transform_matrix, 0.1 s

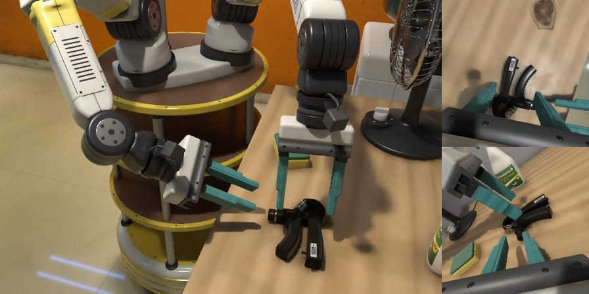R 711 -165 58, 39 79 -48, 71 -58 -39, 30. L 785 -97 73, 20 -15 -97, -60 -80 0, 73. Camera 1170 -463 551, -72 38 -58, 46 89 1
right matrix: 0.584 0.714 0.387 0.711 0.190 -0.584 0.790 -0.165 0.789 -0.388 -0.476 0.058; gripper: 0.030
left matrix: 0.776 -0.597 0.202 0.785 -0.578 -0.802 -0.149 -0.097 0.251 -0.001 -0.968 0.073; gripper: 0.073

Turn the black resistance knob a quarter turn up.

right matrix: 0.570 0.727 0.382 0.713 0.189 -0.569 0.801 -0.162 0.800 -0.384 -0.462 0.054
left matrix: 0.766 -0.608 0.209 0.786 -0.587 -0.794 -0.156 -0.098 0.261 -0.004 -0.965 0.068
